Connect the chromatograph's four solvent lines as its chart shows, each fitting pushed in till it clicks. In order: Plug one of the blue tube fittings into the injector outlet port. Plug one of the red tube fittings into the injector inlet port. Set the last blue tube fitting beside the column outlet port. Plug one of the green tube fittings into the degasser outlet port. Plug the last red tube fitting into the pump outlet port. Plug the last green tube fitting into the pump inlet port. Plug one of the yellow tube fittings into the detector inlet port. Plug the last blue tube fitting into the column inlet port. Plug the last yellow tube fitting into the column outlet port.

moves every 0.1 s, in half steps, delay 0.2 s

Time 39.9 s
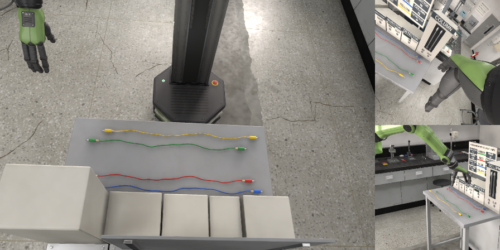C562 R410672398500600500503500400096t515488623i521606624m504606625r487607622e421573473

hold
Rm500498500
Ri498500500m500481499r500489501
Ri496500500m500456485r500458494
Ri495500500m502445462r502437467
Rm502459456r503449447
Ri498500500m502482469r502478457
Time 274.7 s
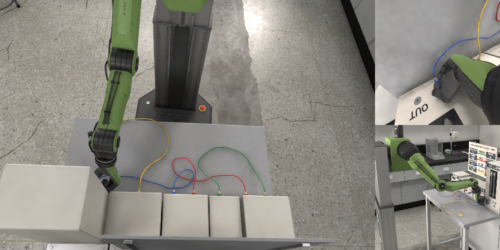C562 R445742311443551436564577505002t518534607i519557609m507545563r490543556e464688409

R499496484
R499498488498500499500
hold
hold
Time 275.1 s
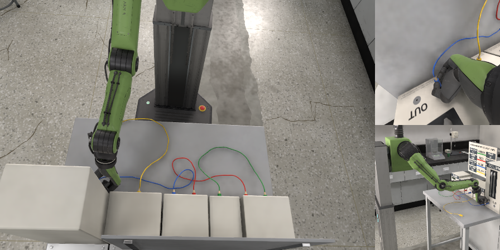C562 R445742310443551436565576504002t519534607i518557608m507545563r490543556e464688408

R500498496t501520486i504481487
R500500500500500500500t500508496i501493496
R500500500t500499500i500501500
Rt500498500i500502500
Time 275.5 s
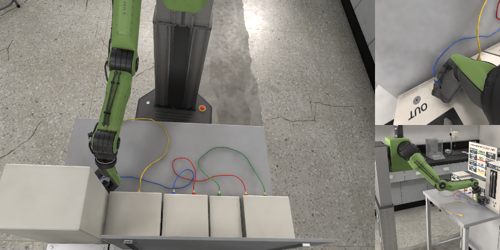C562 R446742310443551435565576503002t518534607i518557608m507545563r490543556e464688408

R499500502t500496500i499504500
R499500506
R498502513498502499500i500503500m500500501
R499502517496502500500t500501500m500499505r500498505
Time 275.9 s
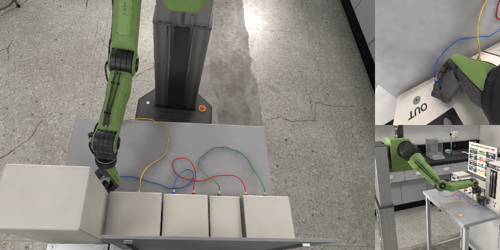C562 R446742310443551435565576503005t518532607i518559609m507545563r490543556e464688409

R499502517t499502499m500498507r500497506
R498502513498502499500i500500499m500499508r500498508
Rm500500506
Rt500501500r500500504
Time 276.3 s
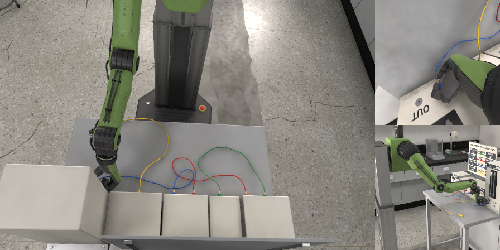C562 R445742313443550435565576502007t518531607i518562609m507544567r490541560e464691412

hold
Rm500500501
hold
Rt500504500i500495500
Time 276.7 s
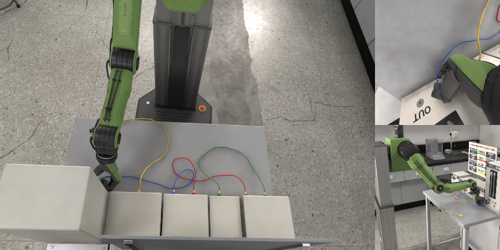C562 R445742314442550435565576501005t518532607i518562608m507544574r490540566e464692413

hold
Rt500504500i501495500
Ri501495500
Ri501495500
Rt500499500i500495500
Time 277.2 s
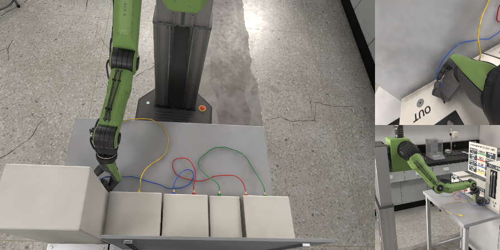C562 R445742314442550435565576501000t518536607i519557608m507543574r490540566e464692413

Rt500500499i500498499
Rt500504497i500496497m500500499r500500499
Rt501508496i502493496m500500497r500500497
Rt501509496i502492496
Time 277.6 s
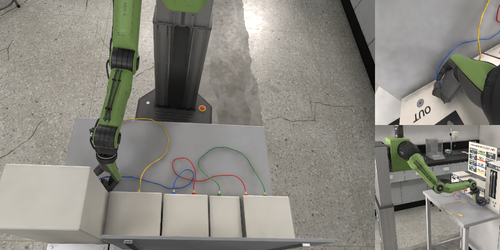C562 R445742314442550435565576501000t518536606i519553608m507544574r490540566e464692413

Rt501506497i501494497m500500497r500500497
Rt500504498i499497498m500500497r500500497
Rm500500497
Rm500500497r500500497
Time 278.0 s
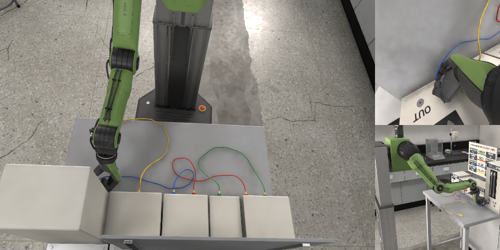C562 R445742314442550435565576501000t518536606i520553608m507544570r490540562e464692413

R501498498m500500497r500501498
R502498492
R502496487
R501496483t501505498i501495498m500501499r500501499
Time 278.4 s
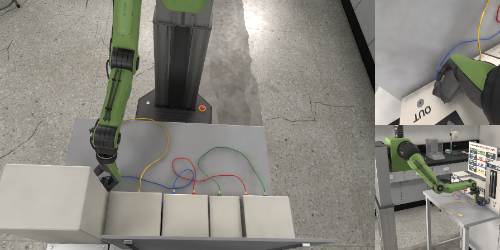C562 R445742314442550435565576501000t517536606i519553608m507544566r490541559e464692413

R502494481i501494497m500501498r500501498
R503494479t500506498
R502494477498500499500t499507498i501493497m500500498r500501498
R503492475t500508497i502492496
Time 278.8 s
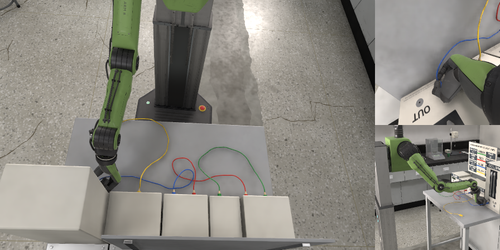C562 R445742313442551436565576501000t519537605i519553608m507545565r490542557e464690411

R501492474
R500492471
hold
Ri497493497
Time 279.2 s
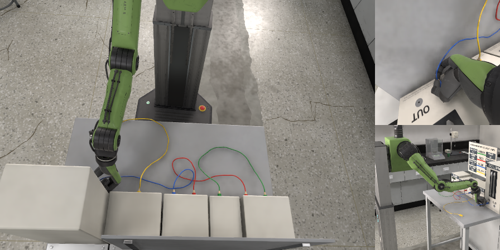C562 R445742312443551436565576501000t521538604i523553607m507544563r490543556e464689410

R500494476
hold
hold
R500488482
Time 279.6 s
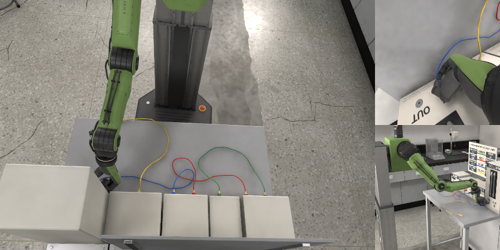C562 R445743312443551436566576502000t520537604i519553607m507544563r490543556e464689410

R497488492
R495490496497500501500
R496492498
R499494493
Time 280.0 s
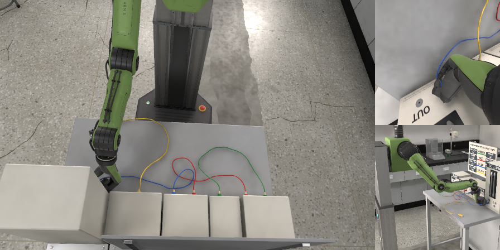C562 R445742313443550436565576501000t519537605i519553607m507544563r490543556e464690411

R498494486
R500492482
R500490478
R500492471
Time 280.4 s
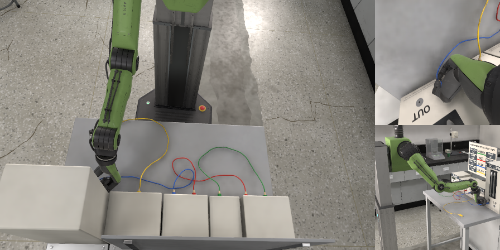C562 R445742313442551436565576502000t519537605i519553608m507544563r490543556e464690411

R500490467
R502488468
hold
hold
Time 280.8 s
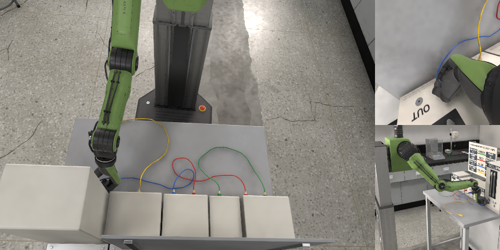C562 R445742311442551436565576502000t519537605i519553607m507544563r490543556e463689409

R501494489497500501500t499506498i501494497r500500501
R500498500500500500500t499499500i500502499m500500502r500498504
R506496507t499492502i499511500m500499508r500498508
R512488512501502498500t499490501i498514500m499499510r500500507
R518480522498506495500t498490501i498512501r500499506
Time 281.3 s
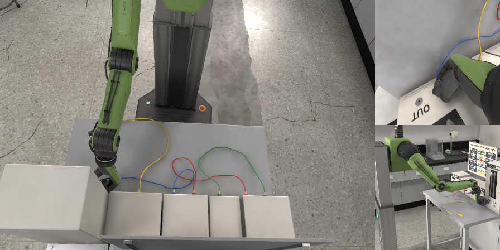C562 R445742312443551436565576502000t519537605i519553607m507544563r490542557e464689410

R518474531495510491500t499495500m500500504
R517470535490518489500
R510464536485524484500m500500501
R503466539484528483500
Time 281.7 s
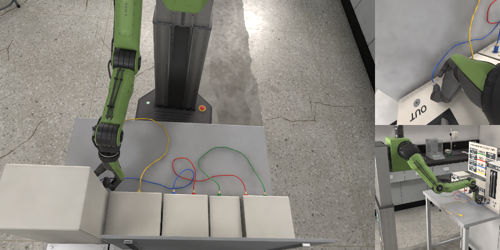C562 R449739316442552437568573499014t517526606i517568608m506543573r490540565e465693415

R500470542484528482500
R497476547483528481500
R495482548483528481500
R493490552484528482500
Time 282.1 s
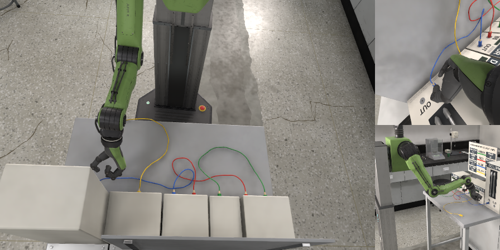C562 R450732324437553443574564478015t517526606i517568608m506543574r490540566e466699425

R492494554484528482500
R491498556483528479500
R489502557483528479500
R487506560485526480500
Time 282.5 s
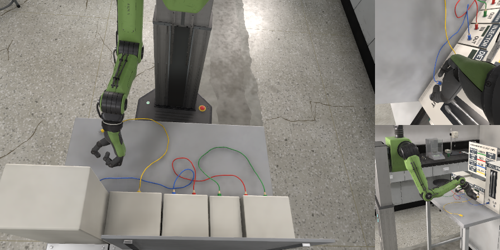C562 R449729335434556450575549456015t517526606i517568608m506543574r490540566e465704438

R488510563486526478500
R487516565486526478500
R484524566487526476500
R483532567487524476500
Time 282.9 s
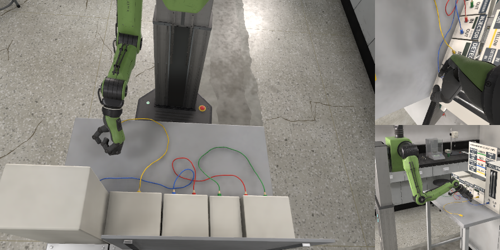C562 R446730348434561456571531437015t517526606i517568608m506543574r490540566e462707452

R483536567487522476500
R484536561489520477500
R486534553492518479500
R489528541494512484500
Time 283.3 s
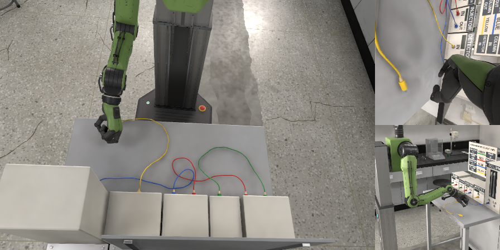C562 R443738364439569462561511421015t517526606i517568608m506543574r490540566e454706474

R492520531496508489500
R495512520497506492500
R497506512
hold
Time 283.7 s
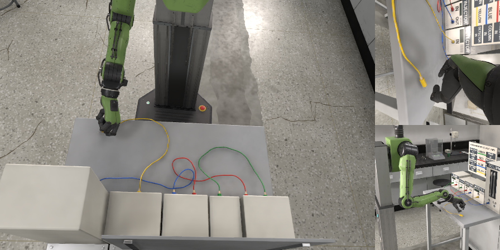C562 R441743372443574464554501416015t517526606i517568608m506543574r490540566e451704481

R499502502500500500500
hold
hold
hold
R501514503
